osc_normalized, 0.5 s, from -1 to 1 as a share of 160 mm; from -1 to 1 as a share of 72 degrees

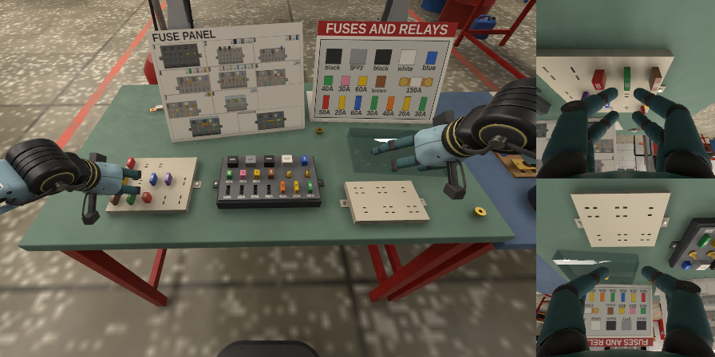R 474 -295 170, 50 1 -87, -2 100 0, 41, tips 18 -29 131, 19 29 131, -19 66 131, -19 -66 131. L 483 346 69, 50 1 -87, -1 100 0, 19, tips 18 18 130, 19 -18 131, -19 -17 131, -19 17 131. Base. Head 0 52. Camera 128 0 541, 62 0 -78, 0 -100 0

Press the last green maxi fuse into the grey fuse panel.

[0.000, 0.000, 0.000, 0.000, 0.000, 0.000, 0.26, 0.000, 0.000, 0.000, 0.000, 0.000, 0.000, 0.000, 0.000, 0.000, 0.000, 0.000, 0.000, 0.005, -0.002, -0.031, 0.000, 0.000, 0.000, 0.66, 0.000, 0.000, 0.000, 0.000, 0.000, 0.000, 0.000, 0.000, 0.000, 0.000, 0.000, 0.000, 0.000, 0.000, 0.000, 0.000, 0.000]
